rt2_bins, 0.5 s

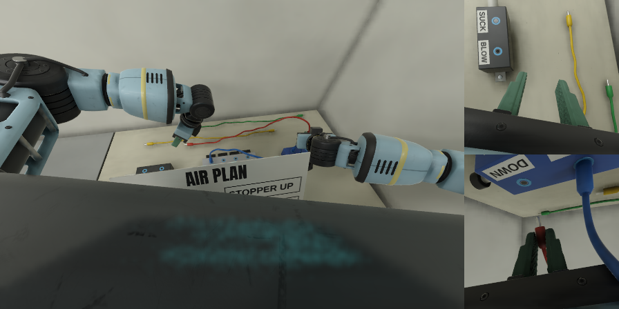R 537 -257 112, 81 -17 -55, 8 98 -18, 13. L 451 248 127, -1 57 -82, 100 -4 -4, 40. Base. Head 6 55. Camera 95 7 573, 56 6 -82, 10 -100 0

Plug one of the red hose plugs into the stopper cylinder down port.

0 105 120 112 157 108 97 255 128 128 128 128 128 128 162 128 128 128 128 128
